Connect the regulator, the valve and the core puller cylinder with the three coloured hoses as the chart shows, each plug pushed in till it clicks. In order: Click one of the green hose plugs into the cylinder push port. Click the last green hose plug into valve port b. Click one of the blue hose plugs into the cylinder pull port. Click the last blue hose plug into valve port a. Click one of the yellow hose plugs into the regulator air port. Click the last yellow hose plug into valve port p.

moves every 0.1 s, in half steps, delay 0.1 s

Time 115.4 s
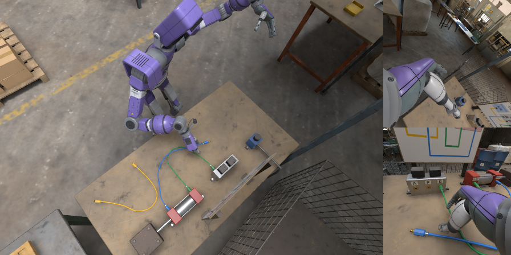C566 R535834369546588511524499403029t515516625i515578625m507543574r490540566e434814397 L614722494492545411406467491096t515512623i521394624m504394625r487393622e567754568

R529522546502478499500
R515512524502488499500
hold
R500500500
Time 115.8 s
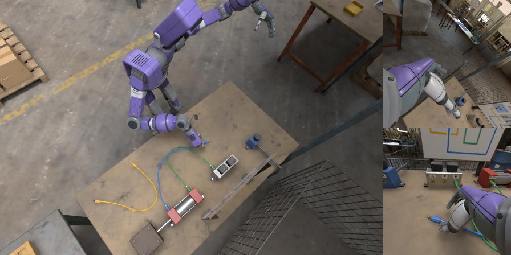C566 R539837376545588516534500406029t515516625i515578625m507543574r490540566e436815398 L614721494492545411406467491096t515512623i521394624m504394625r487393622e567754568

hold
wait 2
R505510504t500505500i500495500
R511518507500502500500
R517526508t500505500i500495500
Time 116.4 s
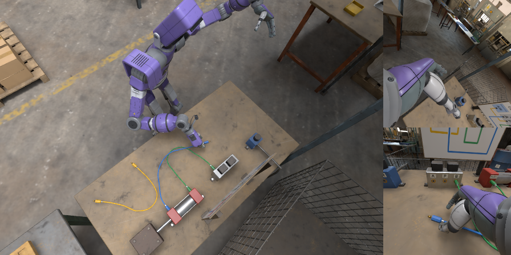C566 R540839376545588516534500406024t515519625i515574625m507543574r490540566e437816399 L614721494492545411406467491096t515512623i521394624m504394625r487393622e567754568

R517528508500502500500t500504500i500495500
R514530508500502500500t500504500e511508510
R510526505t500504500i500495500
R506518501t499505500i500495500
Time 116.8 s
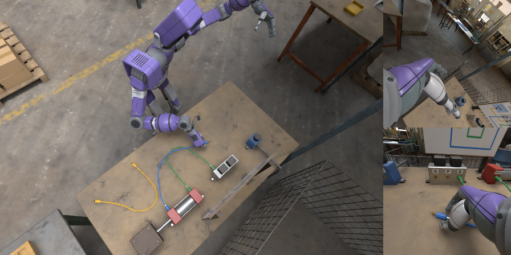C566 R543845377545588515532500405017t516524625i515569625m507543574r490540566e439817401 L614722494492545411406467491096t515512623i521394624m504394625r487393622e567754568

R501512502t499505500i500495500
Rt500505500i500495500
R500502500t500505500i500495500
Rt500505500i500495500
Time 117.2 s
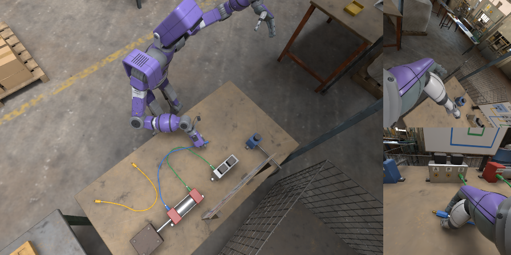C566 R544846378545588515532500405008t515530625i515563625m507543574r490540566e439818402 L614721494492545411406467491096t515512623i521394624m504394625r487393622e567754568

Rt500505500i501495500
Rt500506500i501495500
Rt500507498i501494498
Rt501520492i503481492m500500498r500500498
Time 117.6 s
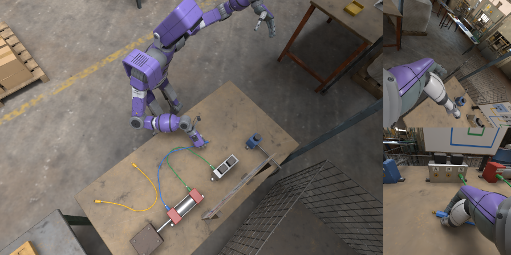C566 R544846378545588516532500405004t516533625i516560626m507543574r490540566e439818402 L614721494492545411406467491096t515512623i521394624m504394625r487393622e567754568

R500500500t503531485i506470484m500500497r500500497
R500494500t502526489i505475489m500500497
R500482500t501517494i503483494m500500497r500500497
R500464500t501514495i502486495m500500497r500500497
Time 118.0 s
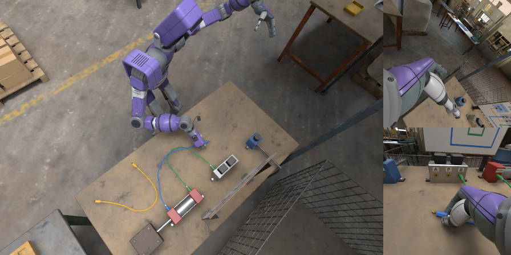C566 R544845378545588515532500405002t515534624i516559625m507544571r490540563e439818402 L614721494492545411406467491096t515512623i521394624m504394625r487393622e567754568

R500448500m500500497
R500438500i503485494m500500497r500500497
R502436499
R502450499m500500497r500501497
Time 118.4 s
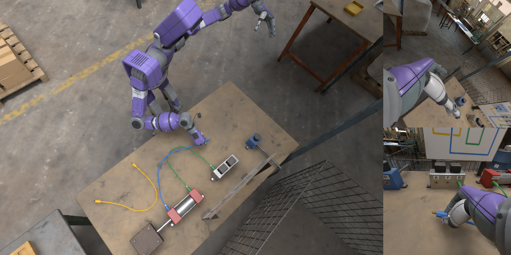C566 R543833378546588515532500405003t515534624i516559625m507544567r490540559e442816398 L614721494492545411406467491096t515512623i521394624m504394625r487393622e567754568

R500468500e506490484
R500484500t502515495m500500497r500501498
hold
hold
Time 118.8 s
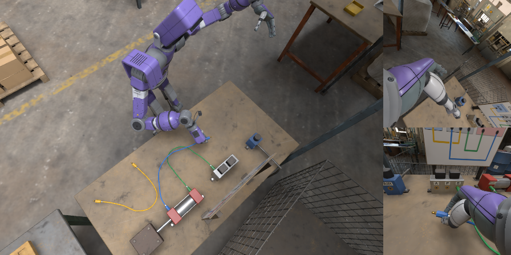C566 R544829377545588515532500405003t515534624i517559625m507544564r490542557e443815396 L614722494492545411406467491096t515512623i521394624m504394625r487393622e567754568

Rm500501499r500501499
hold
B501505500
B503513500
B506521500
B508527500
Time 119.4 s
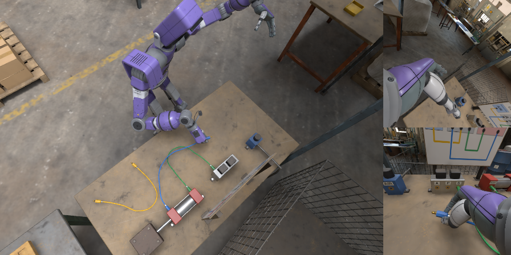C566 R545829379546588516532500405003t515534624i517559625m507545563r490543556e446815399 L616721496492546411406467491096t515512623i521394624m504394625r487393622e570754571

B508527500
B506522500
B504514500
hold
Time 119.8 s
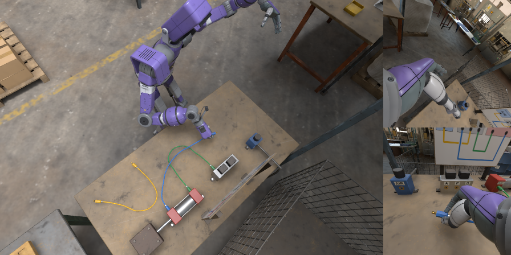C566 R554829387545588515532500405003t515534624i517559625m507545563r490543556e454815406 L625722503492545411406467491096t515512623i521394624m504394625r487393622e578754577

hold
Rt503515495r500501500
hold
hold
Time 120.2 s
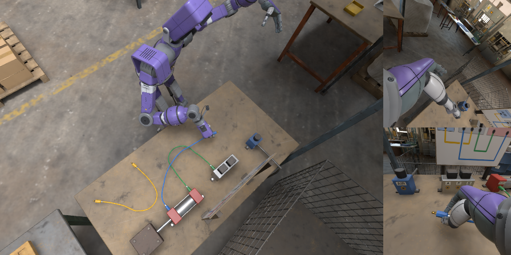C566 R554829386546588516532500405003t516534624i517559625m507545563r490543556e454815405 L625721503492545411406467491096t515512623i521394624m504394625r487393622e577754577

hold
hold
hold
R502500496500510500500
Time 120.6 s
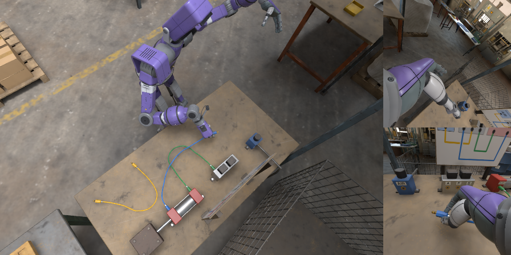C566 R554829387545588515532500405003t516534624i517559625m507545563r490543556e454815406 L625721503492545411406467491096t515512623i521394624m504394625r487393622e577754577

R505500492500522500500
R509502485500534500500
R512504478499544503500t503517494i502484494
R516504469499550503500
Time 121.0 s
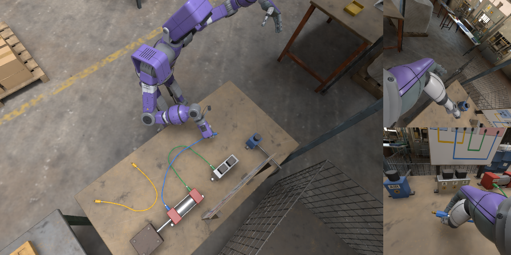C566 R556829384547588508516500401003t516534624i517559625m507545563r490543556e461818410 L625721503492545411406467491096t515512623i521394624m504394625r487393622e578754577

R518504465499554503500t504520493i503480492
R520506461500556500500t504524491i504477490e577502520
R523506462498556501500t504527489i504474488
R524508459499556503500t504529487i505471486
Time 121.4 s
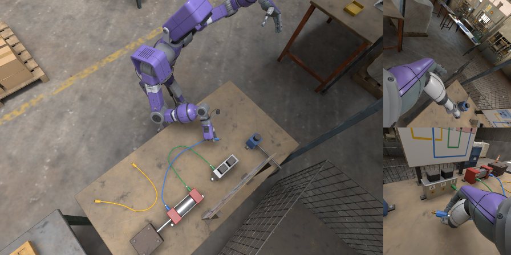C566 R559830376546588490478500402003t517534624i516559625m507545563r490543556e476819414 L625721503492545411406467491096t515512623i521394624m504394625r487393622e578754577

R525512461501556502500t505532485i507469484
R525516461501556502500
R522518464499554503500t504532485
R522518472498550501500
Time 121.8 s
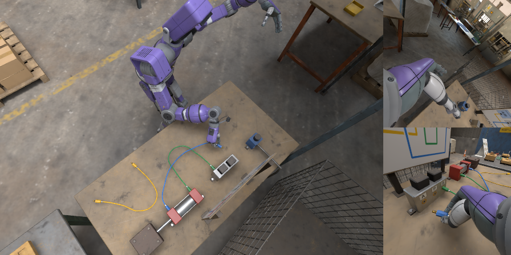C566 R564833367538589474442501418002t517535624i516559625m507545563r490543556e493815418 L625721503492545411406467491096t515512623i521394624m504394625r487393622e578754577

R519518478500546500500
R514516484500536500500
R510512489500524500500
R504508495500512500500t504529487i506471485
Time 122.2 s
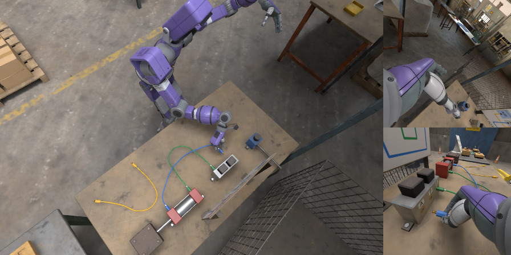C566 R567837363528589464421500438002t517535624i516559625m507545563r490543556e504809420 L625722503492545411406467491096t515512623i521394624m504394625r487393622e578754577

Rt503521492i504478491m500501499r500500499
Rt502513496i503485495
hold
Ri501484494
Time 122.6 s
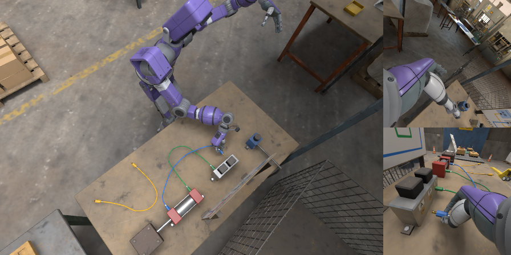C566 R567837362527589463419500441003t516534624i517560626m507546562r490543555e505809420 L625721503492545411406467491096t515512623i521394624m504394625r487393622e578754577

Rt502515495r500500501
hold
R502500499
R506500494500502500500
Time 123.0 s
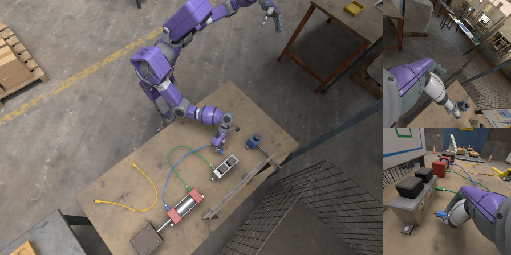C566 R567837362527589463420500441004t516534624i516559625m507546562r490543556e505809420 L625721503492545411406467491096t515512623i521394624m504394625r487393622e578754577

R512498490
R515498486500502500500
R515500486
R513500487
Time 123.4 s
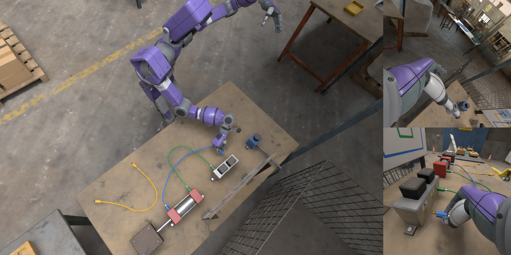C566 R569837360526589463419500442004t516534624i516559625m507546562r490543556e508806419 L625721503492545411406467491096t515512623i521394624m504394625r487393622e578754577

R511498488
R510498489
R510500489
R510502489
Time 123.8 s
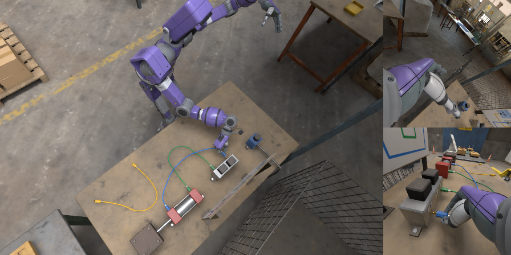C566 R572837357527589463419500442004t516534624i516559625m507546562r490543556e511803418 L625721503492545411406467491096t515512623i521394624m504394625r487393622e578754577

R510500489
R507498493
Rt506518494i504481492
Rt506521492i504478490
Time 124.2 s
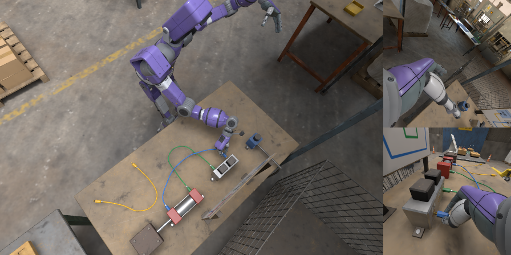C566 R573837356526589463419500442003t514534624i516560625m507546562r490543556e512802417 L625721503492545411406467491096t515512623i521394624m504394625r487393622e577754577

Rt507524490i505475488
Rt506527488i504471486
R505500497t508534483i507465480m500499501
R510500496t509543475i510458472
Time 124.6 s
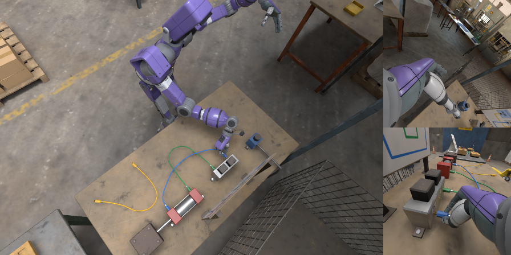C566 R573837356526589463419500442002t515535624i516559625m507546562r490543556e512801417 L625721503492545411406467491096t515512623i521394624m504394625r487393622e578754577

R514498496t509543473i510457470
R517498497t509544473i511456470
R521498496t509541475i511454469
R523498495t509538477i512451467
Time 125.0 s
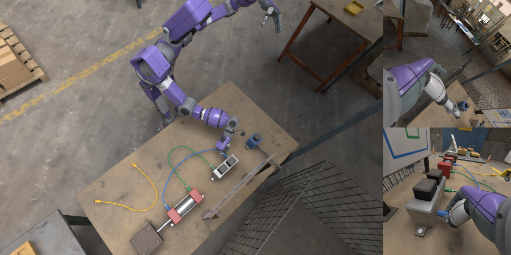C566 R575837356526589463419500442000t514541622i515564625m507545563r490543556e515799417 L625721503492545411406467491096t515512623i521394624m504394625r487393622e578754577

R522498493t509533480i513447465
R522498491
R524496489t507533478i512446468
R524496489e515476490
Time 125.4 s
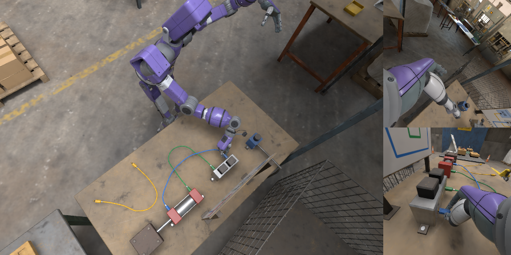C566 R577837356525590463418500443000t515546620i514570626m507545563r490543556e517796417 L624721504492545411406467491096t515512623i521394624m504394625r487393622e577754577

R522498493e510478489
R519496493e508482490
R517496494e507488493
Rt509526481e506492494
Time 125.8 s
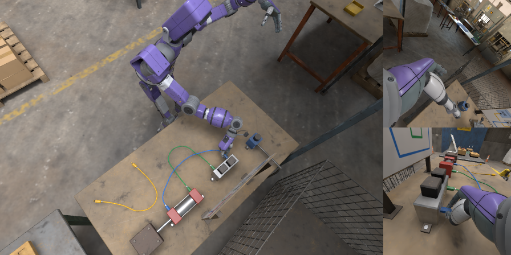C566 R578837356525590463418499443000t512551618i514574626m507545563r490543556e518793416 L624721503492545411406467491096t515512623i521394624m504394625r487393622e577754577

hold
hold
hold
Li499500500m500507500r500502500
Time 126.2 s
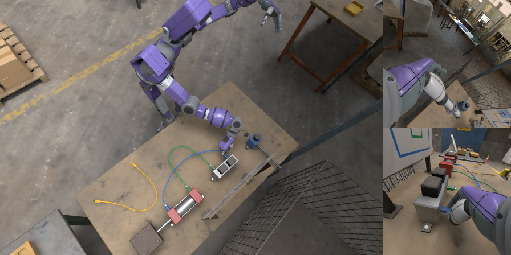C566 R578837356525590463418499443000t513552618i514575626m507545563r490543556e518793416 L624721503492545411406467491096t515512623i521394624m504394625r487393622e577754577

Li497500500m500533494r500520501
Li495500500m501555473r501551487
Li495500500m502551457r502562458
Lm502528461r502542447
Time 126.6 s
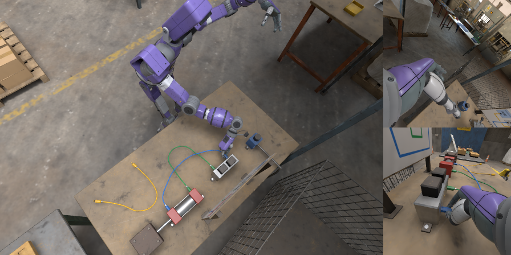C566 R578837356525590463418500443000t513552617i514575626m507545563r490543556e518793416 L624721503492545411406467491080t515512623i517395624m504440609r488432616e577754577

Lm501509478r502516462
Lm500503491
Lm500500494r500500494
hold
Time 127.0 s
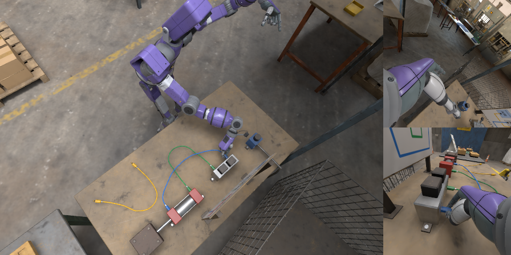C566 R578838356525590463418500443000t513552617i514575626m507545563r490543556e518793416 L624721503492545411406467491072t515512623i515395624m506457578r490461570e577754577

hold
R504494491t507522486i511446476
R494494487t503510495i504475495
R486496485t500500499i500501500
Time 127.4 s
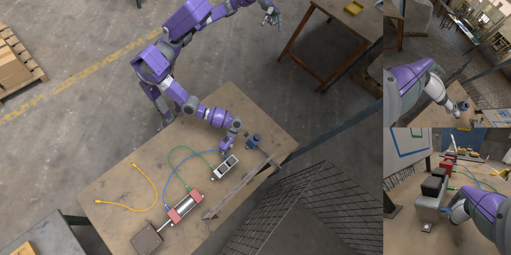C566 R578837355526590463418500443000t513551618i514574626m507545563r490543556e517795415 L625721504492545411406467491072t515512623i515395624m506456574r490460566e577754577

R483498485497498499500t501501499i500504500
R485496488t501502498
R489494493t502503498i500505500
R489482498t503502498i500505500
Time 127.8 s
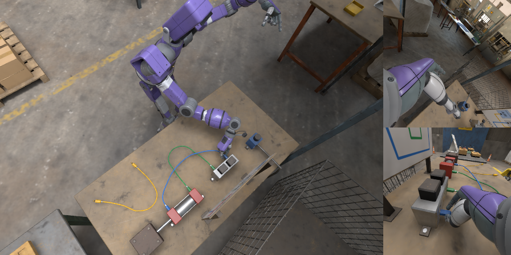C566 R576837354527589463419500442003t510542620i514576626m507545563r490543556e514797414 L625722503492545411406467491072t515512623i515395624m506456574r490460566e577754577

R489470502501498502500t504484502i501508499m500499505r500498504
R488466503500488504500t505474503m499499506r500499505
R489472505501474509500t502476504i501502499m499500506r500499505
R485470502500460514500i501498500m499500506r500499505
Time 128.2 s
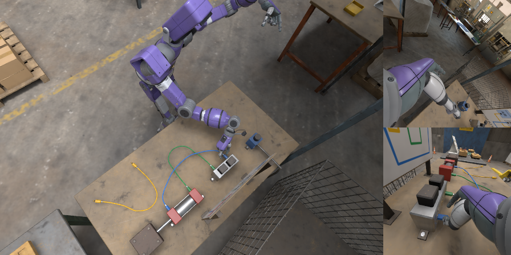C566 R574831354527590465422498437024t515524623i515584625m506544568r490542560e510800413 L625722503492545411406467491072t515512623i515395624m506456574r490460566e577754577

R483466504501454516500t500496501i500495500m500500505r500499505
R477464501499448517500i500495500m500500504r500499504
R474468500497448518500i500496500e437518460
R467470497495446518500
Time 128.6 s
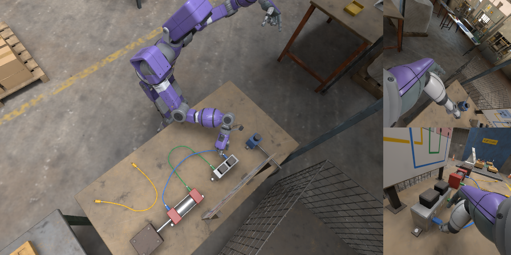C566 R570825355526593473448491415029t515517624i515579625m506544574r490541565e498805407 L625722503492545411406467491072t515512623i515395624m506456574r490460566e577754577

R466470495494448516500
R464470495494448516500
R462472493491448515500
R461476491490448514500
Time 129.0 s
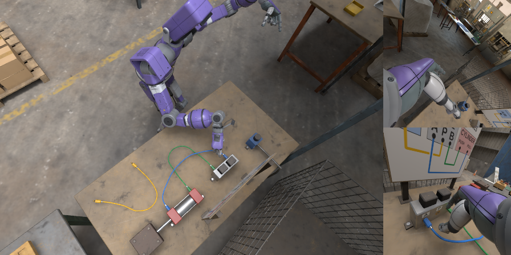C566 R563819355524595478484482403029t515517624i515577625m506544574r490541566e483806399 L625721503492545411406467491072t515512623i515395624m506456574r490460566e578754577

R459476491489448512500e412486459
R459476491488448510500e408478459
R459476491488448510500e405472463
R461476491485448510500e405466466
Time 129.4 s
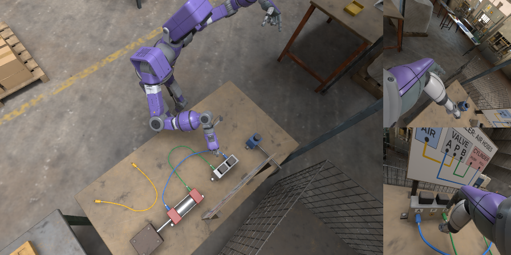C566 R554813353524595479522473406029t515517624i515577625m506544574r490541566e464803391 L625721503492545411406467491072t515512623i515395624m506456574r490460566e578754577

R462476493485448507500e402456469
R464478492484448505500e402448472
R464474492483448503500
R470478493484452501500
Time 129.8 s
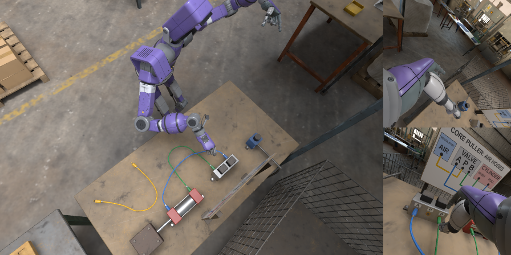C566 R547809352526594477556465425029t515517624i515577625m506544574r490541566e445792385 L625721503492545411406467491072t515512623i515395624m506456574r490460566e578754577

R478478495487458499500
R483484496490466499500
R489488498494478499500
R494494499497488499500
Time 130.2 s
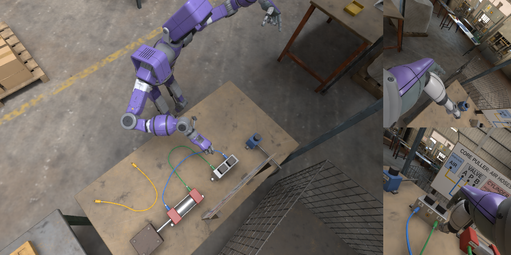C566 R542805351533592476574460446029t515517624i515577625m506544574r490541566e434781383 L625721503492545411406467491072t515512623i515395624m506456574r490460566e578754577

hold
hold
hold
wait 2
L504504495
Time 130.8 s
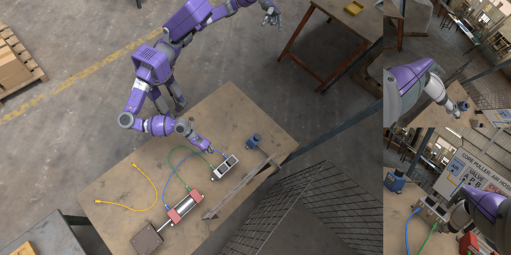C566 R542804351534591477576459449029t515517624i515577625m506544574r490541566e433780383 L625721503492545411406467491072t515512623i515395624m506456574r490460566e578754577

L512520481503502498500
L524546456508506495500
L536572430515510493500
L541600401520516490500e534546438
